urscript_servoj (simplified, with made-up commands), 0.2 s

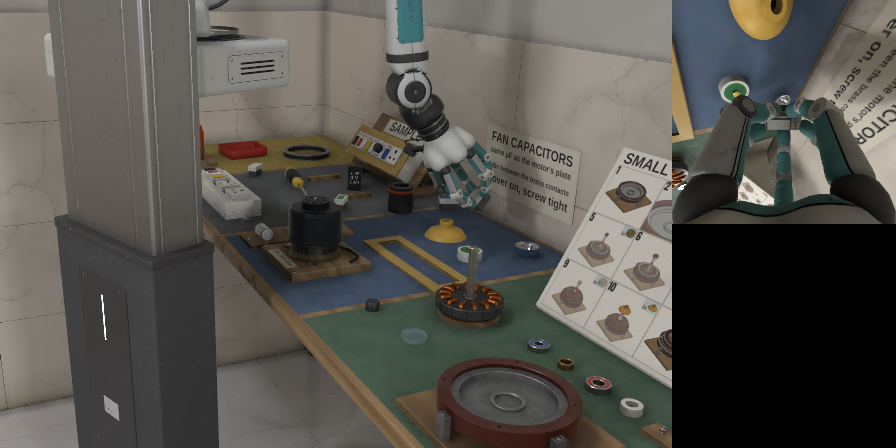R joints 33 49 125 0 -31 24, 497 -281 127, 49 -32 -81, 39 -75 54, 27, tips 0 -19 146, 17 -6 146, 16 22 146, -11 15 147, -30 -10 146. Torso joints 860. Base. Camera -742 -1060 544, 69 64 -32, 68 -73 2
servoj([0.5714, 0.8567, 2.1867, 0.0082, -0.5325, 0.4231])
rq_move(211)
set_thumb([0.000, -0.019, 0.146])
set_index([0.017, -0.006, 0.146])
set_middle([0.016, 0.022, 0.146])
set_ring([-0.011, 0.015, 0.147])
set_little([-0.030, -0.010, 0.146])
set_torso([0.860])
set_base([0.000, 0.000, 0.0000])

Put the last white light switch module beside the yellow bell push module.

servoj([0.4472, 0.8527, 2.2695, 0.0042, -0.6317, 0.6046])
rq_move(235)
set_thumb([0.000, -0.012, 0.143])
set_index([0.008, 0.000, 0.141])
set_middle([0.009, 0.013, 0.141])
set_ring([-0.002, 0.003, 0.139])
set_little([-0.020, -0.006, 0.142])
set_base([0.000, 0.000, -0.0001])
